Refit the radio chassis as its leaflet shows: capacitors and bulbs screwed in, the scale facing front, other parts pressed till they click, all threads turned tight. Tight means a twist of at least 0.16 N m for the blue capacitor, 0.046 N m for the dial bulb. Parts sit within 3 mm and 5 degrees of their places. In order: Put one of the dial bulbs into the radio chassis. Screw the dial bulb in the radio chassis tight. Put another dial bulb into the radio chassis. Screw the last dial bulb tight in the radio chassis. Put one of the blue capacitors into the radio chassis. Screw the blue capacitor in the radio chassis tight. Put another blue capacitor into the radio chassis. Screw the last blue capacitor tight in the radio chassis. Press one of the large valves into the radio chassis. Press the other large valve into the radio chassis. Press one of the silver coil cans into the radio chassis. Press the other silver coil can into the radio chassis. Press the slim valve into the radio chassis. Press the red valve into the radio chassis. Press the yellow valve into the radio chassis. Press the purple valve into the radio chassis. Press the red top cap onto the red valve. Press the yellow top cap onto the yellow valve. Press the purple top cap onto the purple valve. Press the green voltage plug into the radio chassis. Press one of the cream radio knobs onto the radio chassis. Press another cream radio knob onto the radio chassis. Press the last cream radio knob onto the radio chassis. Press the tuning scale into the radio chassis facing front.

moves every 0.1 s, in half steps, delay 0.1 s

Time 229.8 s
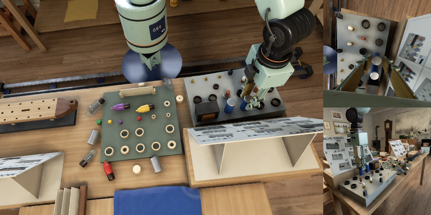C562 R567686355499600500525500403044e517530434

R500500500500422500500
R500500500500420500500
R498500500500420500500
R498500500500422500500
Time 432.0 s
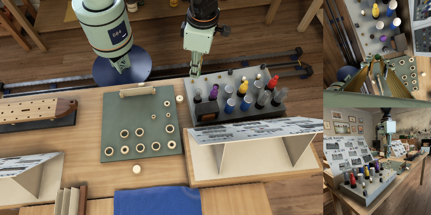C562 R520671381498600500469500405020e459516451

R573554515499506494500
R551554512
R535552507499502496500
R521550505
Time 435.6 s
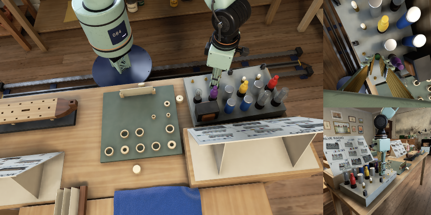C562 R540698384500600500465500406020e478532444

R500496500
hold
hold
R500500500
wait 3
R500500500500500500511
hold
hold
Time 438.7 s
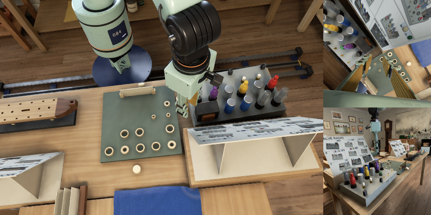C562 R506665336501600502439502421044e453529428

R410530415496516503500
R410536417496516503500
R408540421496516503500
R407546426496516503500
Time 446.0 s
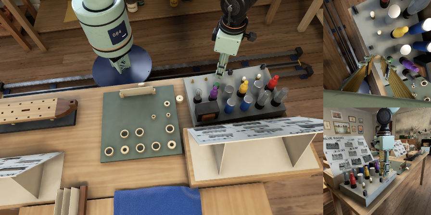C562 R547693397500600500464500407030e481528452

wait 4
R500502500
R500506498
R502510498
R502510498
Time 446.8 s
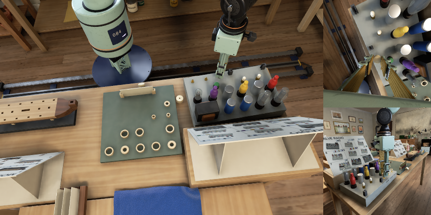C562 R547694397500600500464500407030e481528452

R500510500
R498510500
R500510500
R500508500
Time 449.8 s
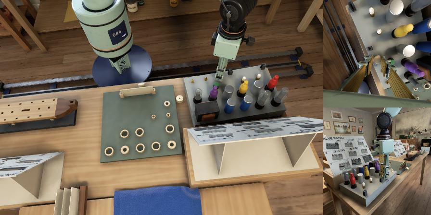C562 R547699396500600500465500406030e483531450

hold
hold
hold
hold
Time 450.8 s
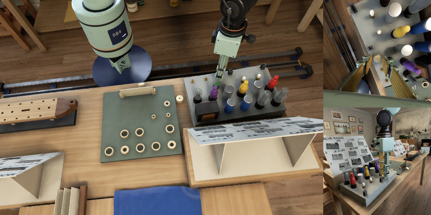C562 R547695397500600500465500406042e482529451

R470432491502510502500
R443434485505518503500
R412446480507526503500
R391462479507534505500
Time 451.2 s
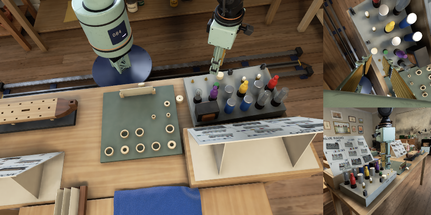C562 R538680394500600501456501410045e473522454

R377476477507538507500
R374486484509540509500
R373498490509540509500
R371506494507540509500
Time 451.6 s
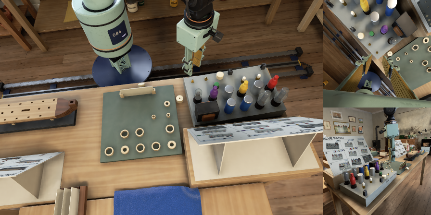C562 R512676390499600507432504427045e458514453

R370512500508540511500
R373518504510542511500
R376528510510542511500
R379536515508540513500
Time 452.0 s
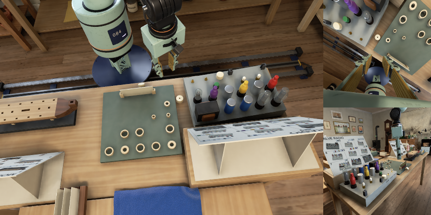C562 R488678390498599513415505448045e444510449

R388546520508538511500
R402552522508534511500
R424558518506526509500
R446558517503518508500
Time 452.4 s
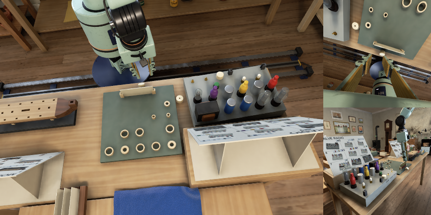C562 R462689395498598520403503477045e434511443

R467554511503512508500
R483548505
R494538501
R498522502498500502500
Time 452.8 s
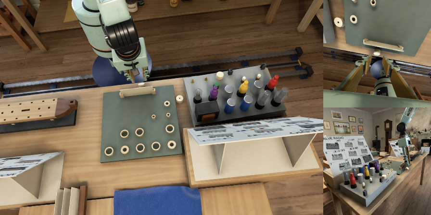C562 R456700397497597523401500485045e434516435

R500510502
hold
hold
hold
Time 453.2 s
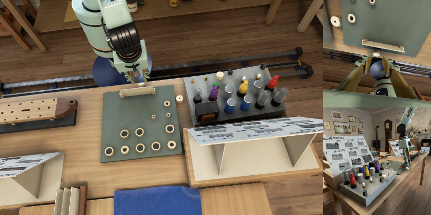C562 R455702397496597522401499485045e435518433

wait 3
R502502500494504499500
R504504501488506498500
R505504503485508496500
R505506503485508496500
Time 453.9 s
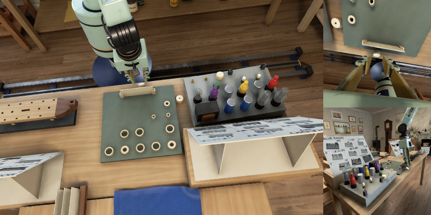C562 R456703397497598518401499487045e435516435

R502508502
R502514500
R500528498
R500534500
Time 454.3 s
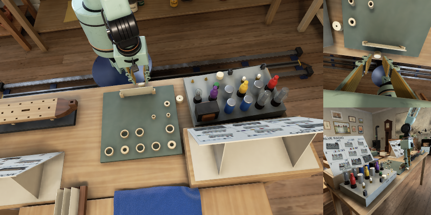C562 R457705397499599511400500491045e435515436

R498530500
R500520500
R500510500
hold
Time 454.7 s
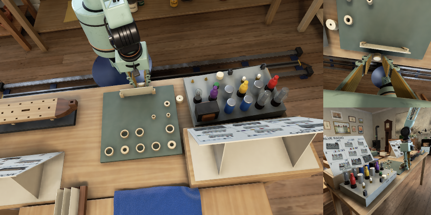C562 R457711397499599512400500491045e437519432

hold
R500498500500500500460
R500500500500500500460
R500500500500500500460
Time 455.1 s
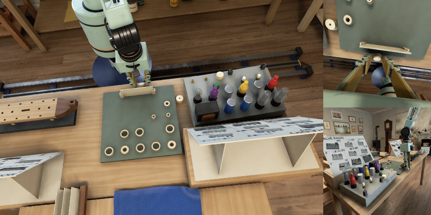C562 R457711397499599512400500491045e437520431

hold
R500500500500500500464
hold
hold
hold
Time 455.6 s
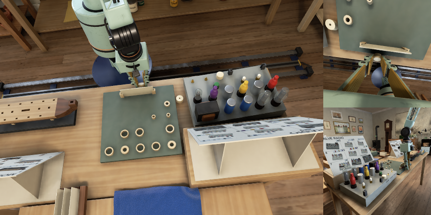C562 R457711397499599512400500491030e437520431

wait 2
R500490500
R502476500
R508454499496494499500
R517438495494484499500
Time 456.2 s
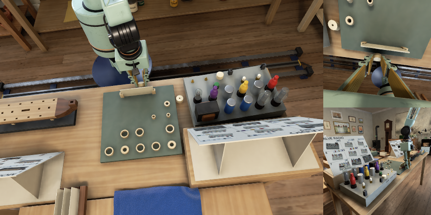C562 R457708397499599511400501490030e437518433

R539428490496466503500
R560430484499448506500
R572438482500440512500
R576450484502436514500
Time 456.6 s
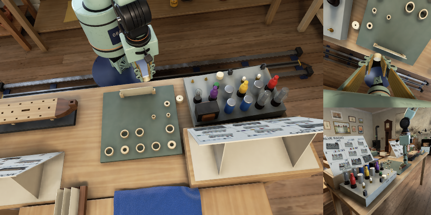C562 R465694395496600507406499467030e438511445

R581462487503434516500
R583468489503436518500
R584472491503436522500
R584476493504436524500
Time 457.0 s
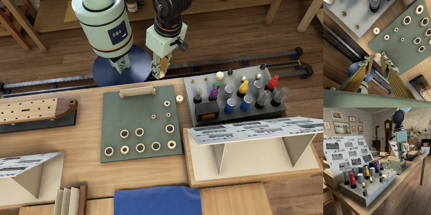C562 R484684392479598503438489423030e451512451

R587482496504438528500
R589488498503440530500
R591492502503440532500
R590494506501442534500
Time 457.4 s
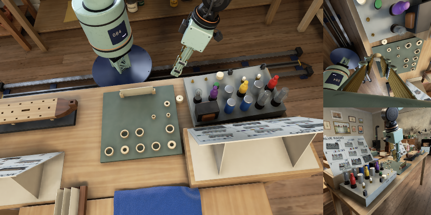C562 R502679391461592493482485403030e469519454

R590502508502444538500
R591510510500446540500
R584518509500452538500
R575526512500458536500
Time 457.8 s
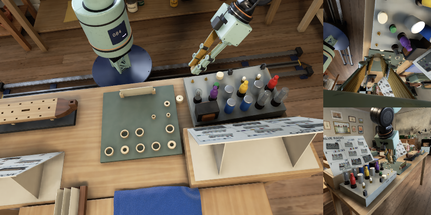C562 R522679393443579476525489404030e492533460

R558536511501468530500
R544540509500476524500
R527542504501484516500
R515542504500490510500
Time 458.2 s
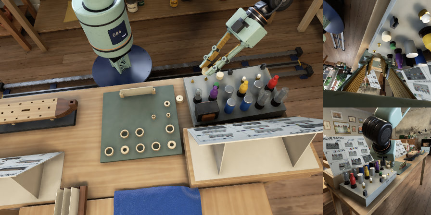C562 R533687395434566464546498411030e511549464

R506536501501496504500
R502524502
R500512500
R500502500
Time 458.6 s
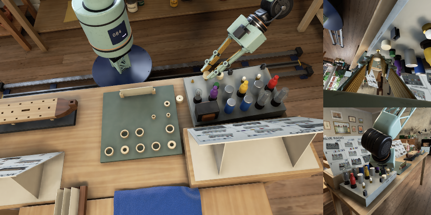C562 R534693396433564463549500413030e516556464

hold
hold
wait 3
R500502500
R500508500
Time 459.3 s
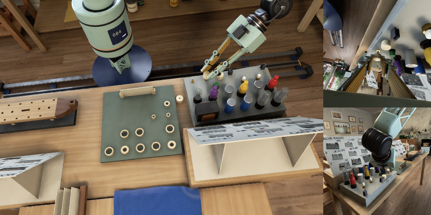C562 R534693395433564463549500413030e516556464

R500512500
R500510500
R500508500
R500510500
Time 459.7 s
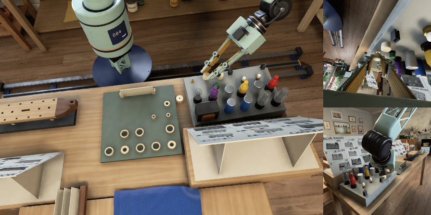C562 R534695395433564463549500413030e517557464

R500500500
hold
hold
hold
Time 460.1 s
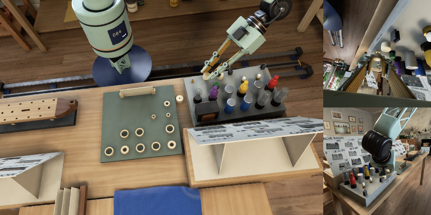C562 R535695395433564463549500413030e517557464

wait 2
R502502498
R502504498
R502504500
hold
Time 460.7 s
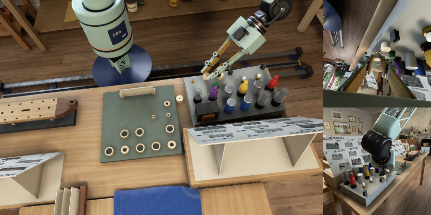C562 R535695395433564463549500413030e517557464

R500502502
R500502502
hold
R498500500
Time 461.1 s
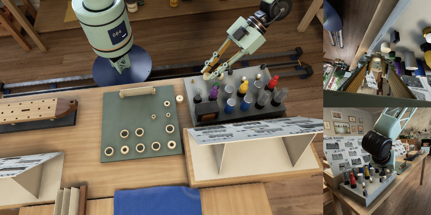C562 R535695396433564463549500413030e517557464

hold
R498500498
R497500496
R499500496
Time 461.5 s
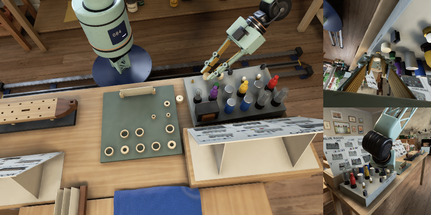C562 R535695396433564463549500413030e517557464

R500500498
R500500500
hold
R500500500
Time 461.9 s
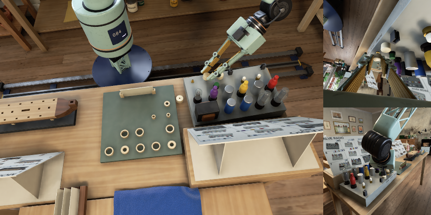C562 R535695395433564463549500413030e517557464

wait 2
R500502500
R500506500
R500510500
R500510500
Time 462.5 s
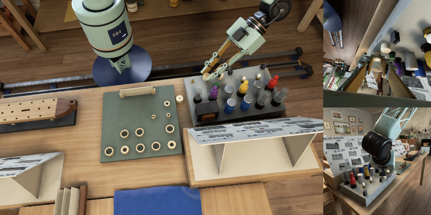C562 R535696395433564463549500413030e517557464

R500508500
hold
hold
hold
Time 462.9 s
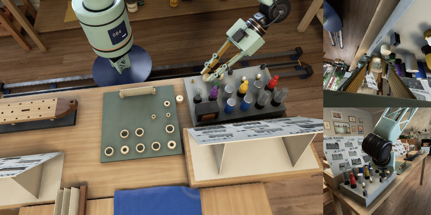C562 R535698395433564463549500413030e518558463

R500506500
R500510500
R500514500
R500518500
R500518500
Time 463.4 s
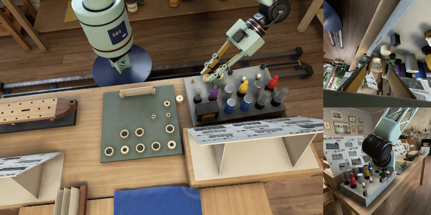C562 R535698395433564463549500413030e518559463

R500516500
R500516500
hold
hold
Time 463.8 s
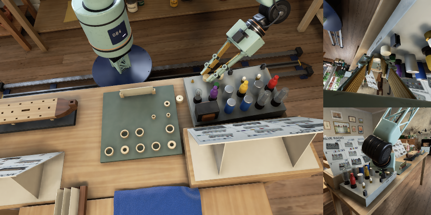C562 R535698395432563462549500413030e519560463

R500510500
R500504500
R500500500
R502498500
R502496500
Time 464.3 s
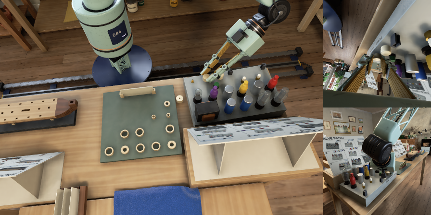C562 R535698395433564463549500413030e518559463

hold
hold
R500500500500500500500
hold
hold
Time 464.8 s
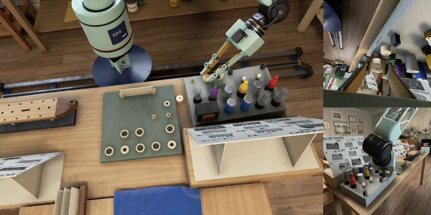C562 R534698395434565463549500413030e518558463

hold
R500500500500500500511
hold
hold
hold
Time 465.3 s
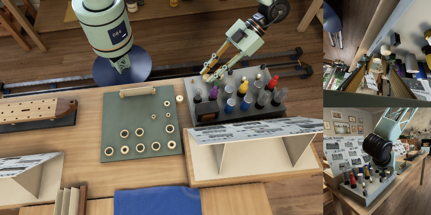C562 R534698395434565463549500413041e517558463

hold
hold
R509492505
R518482509500500502500
R529468518502500502500
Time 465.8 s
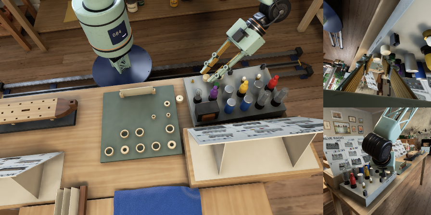C562 R536697396433565463549500413042e518558464

R532460523506502501503
R515456528522506500500
R492462526540512498500
R465468522553516492500
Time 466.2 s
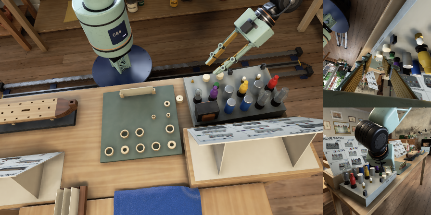C562 R540689401432568472547510412045e517556466

R451476520563520486500
R440482516565522477500
R439488512564522472500
R439490510557524465500
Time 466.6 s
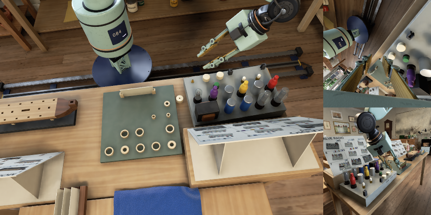C562 R529684406441580512540542419045e503548453

R442494503552526459500
R445492497545526454500
R450496492537528450500
R451500487528530447500
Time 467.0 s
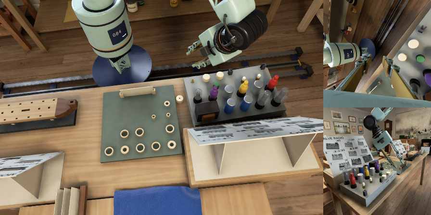C562 R518682406471583548544556429045e482541436

R454502479522532446500
R459504470514534445500
R463508459503536445500
R466512451491540445500
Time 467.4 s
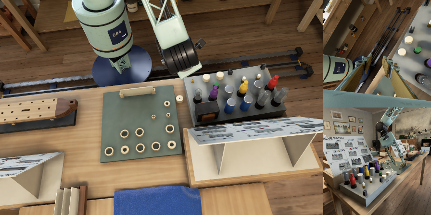C562 R509683402516578560548547426045e457534424

R468518440482544450500
R470522436475546459500
R473530433473544470500
R477536435470542478500
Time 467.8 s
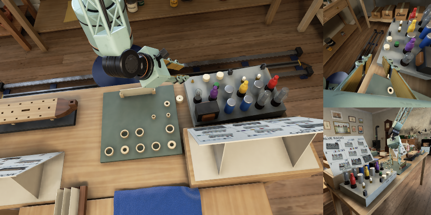C562 R503688389557572539535522409045e434529419

R481542442472536488500
R481548454477530496500
R485552468484520499500
R489552482490512502500
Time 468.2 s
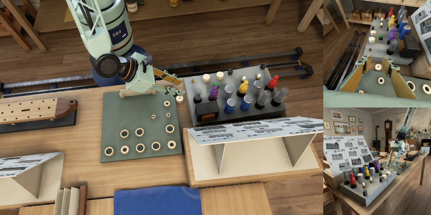C562 R499697378570570512514503401045e427530415

R494540491494508503500
R498524498
R500512500
hold
